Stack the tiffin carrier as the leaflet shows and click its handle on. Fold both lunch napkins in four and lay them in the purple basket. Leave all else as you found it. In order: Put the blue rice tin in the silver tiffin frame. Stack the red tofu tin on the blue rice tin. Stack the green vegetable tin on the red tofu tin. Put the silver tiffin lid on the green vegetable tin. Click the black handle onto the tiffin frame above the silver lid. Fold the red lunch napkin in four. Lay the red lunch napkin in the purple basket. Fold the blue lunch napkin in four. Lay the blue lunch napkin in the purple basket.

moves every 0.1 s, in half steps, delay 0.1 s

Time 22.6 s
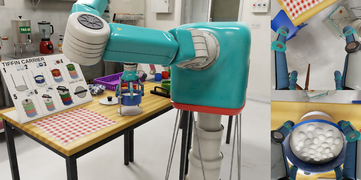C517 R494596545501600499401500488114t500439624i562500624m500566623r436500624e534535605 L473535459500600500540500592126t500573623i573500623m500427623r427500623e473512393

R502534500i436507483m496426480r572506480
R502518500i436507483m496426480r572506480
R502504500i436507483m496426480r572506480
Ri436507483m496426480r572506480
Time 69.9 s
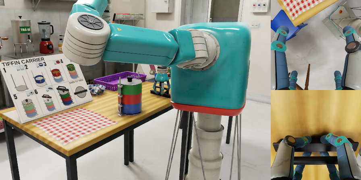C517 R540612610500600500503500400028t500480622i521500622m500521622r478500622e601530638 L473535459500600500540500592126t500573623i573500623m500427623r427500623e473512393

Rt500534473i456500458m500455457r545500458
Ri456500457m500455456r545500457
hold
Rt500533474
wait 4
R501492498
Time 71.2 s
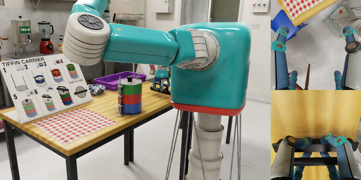C517 R539604608500600501498501400026t500481621i520500622m500521622r478500622e601528638 L473535459500600500540500592126t500573623i573500623m500427623r427500623e473512393

R468428452500536500500
R467430450500536500500
R467430450500536500500
R467430450500536500500
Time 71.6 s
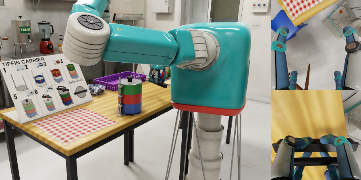C517 R532589598500600500472500404026t500481621i520500622m500521622r478500622e593526638 L473535459500600500540500592126t500573623i573500623m500427623r427500623e473512393

R466430453500538500500
R466430453500538502500
R468430452500536502500
R468430452500536500500t500532475i456501457m500455455r545501457
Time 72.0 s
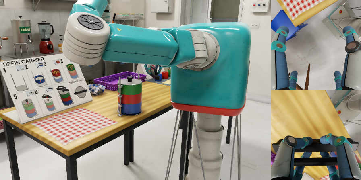C517 R524575588500600500447500415026t500481621i520500622m500521622r478500622e580524636 L473535459500600500540500592126t500573623i573500623m500427623r427500623e473512393

R467430450498538500500e435474479
R467434450498538500500e436466475
R464444447500536500500e431470472
R461456442500536500500e432480465
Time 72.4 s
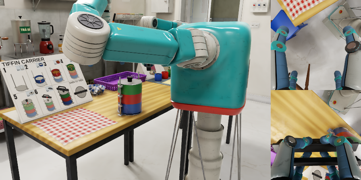C517 R517560577500600500425500434026t500481621i520500622m500521622r478500622e566518632 L473535459500600500540500592126t500573623i573500623m500427623r427500623e473512393

R457470436500536500500e428492458
R454482431500536502500e426494452
R452488430500536502500e429494447
R451488428500538502500e432490443
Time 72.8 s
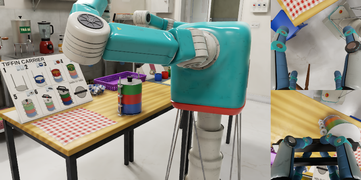C517 R507555563500600500410500456026t500481621i520500622m500521622r478500622e550515622 L473535459500600500540500592126t500573623i573500623m500427623r427500623e473512393

R452482430500538500500e438486439
R455478433498534500500e446480439
R464488447499526502500
R476498463500518502500t500532476i456501457r545501456
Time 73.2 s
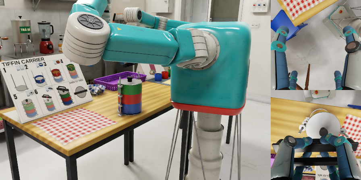C517 R497552548500600499402500481026t500481621i520500622m500521622r478500622e536512609 L473535459500600500540500592126t500573623i573500623m500427623r427500623e473512393

R489500482500510500500
hold
R502498500
Ri456501456r545501456
R502502500500500502500
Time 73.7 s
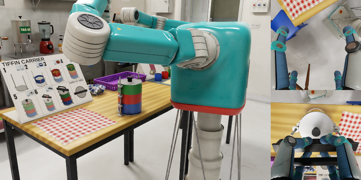C517 R494552544500600499401500488026t500481621i520500622m500521622r478500622e533512605 L473535459500600500540500592126t500573623i573500623m500427623r427500623e473512393

R500518500500502502500i456501456r545501456
R496538501500504502500i456501456r545501456
R498544500i456501456r545501456
R500538500i456501456m499455454r545501456
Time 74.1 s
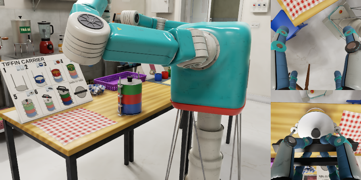C517 R494557544499600500401499489026t500481621i520500622m500521622r478500622e533514605 L473535459500600500540500592126t500573623i573500623m500427623r427500623e473512393

R502526500i456501456r545501456
R502518500i456501456r545501456
R502508500i456501456r545501456
Ri456501456r545501456
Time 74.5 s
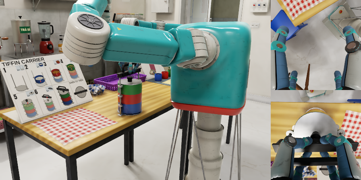C517 R494564545499600500401499489026t500481621i520500622m500521622r478500622e533518605 L473535459500600500540500592126t500573623i573500623m500427623r427500623e473512393

Rt500532477i456501456m499455454r545501456
Ri456502456m499455454r545502456
Ri456502456m499455454r545502456
Ri456502456m499455454r545502456
Ri456502456m499455454r545502456
Ri456502456m499455454r545502456
Ri456502457m499455454r545502456
Ri456502456m499455454r545502455
Ri456502456m499455454r545502455
Ri456502456m499455454r545502455
R502500500i456502456m499455454r545502456
R502508500i456502456r545502455
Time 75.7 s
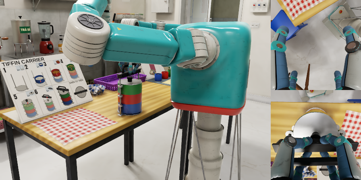C517 R494565545499600500401499489026t500481621i520500622m500521622r478500622e533518606 L473535459500600500540500592126t500573623i573500623m500427623r427500623e473512393

R502516500t500531477i456502456m499455454r545502456
R502518500i456502456r545502455
R501518498i456502456m499455454r545502455
R501526498i456502457m499455454r545502456
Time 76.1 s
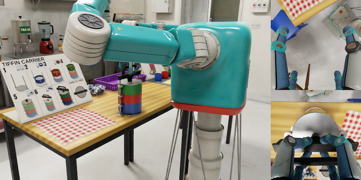C517 R494567545498600500401498489026t500481621i520500622m500521622r478500622e533520606 L473535459500600500540500592126t500573623i573500623m500427623r427500623e473512393

R501528498t500533473m500455456r545500457
R502530500
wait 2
R500522498
R500514498
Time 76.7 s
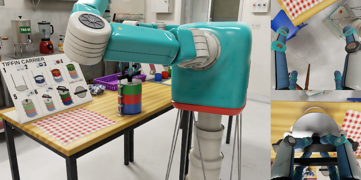C517 R494567545497600500401497489026t500482621i520500622m500521622r478500622e533520606 L473535459500600500540500592126t500573623i573500623m500427623r427500623e473512393

R500508500
R500500498
R501494498
R502488500
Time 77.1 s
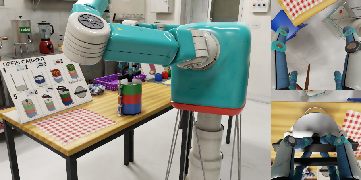C517 R494567545498600500401498489026t500481621i520500622m500521622r478500622e533520606 L473535459500600500540500592126t500573623i573500623m500427623r427500623e473512393

R502486500
hold
hold
R502472500
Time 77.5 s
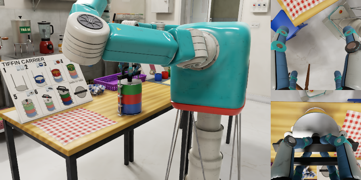C517 R494567545499600500401499489026t500481621i520500622m500521622r478500622e533520606 L473535459500600500540500592126t500573623i573500623m500427623r427500623e473512393

R505458503
R515458521
R529468540
R540472560
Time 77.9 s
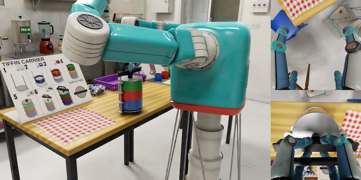C517 R495562547499600499401499489026t500481621i520500622m500521622r479500622e534517607 L473535459500600501540500592126t500573623i573500623m500427623r427500623e473512393

R546476569
R548486570
R548490570
R549490572
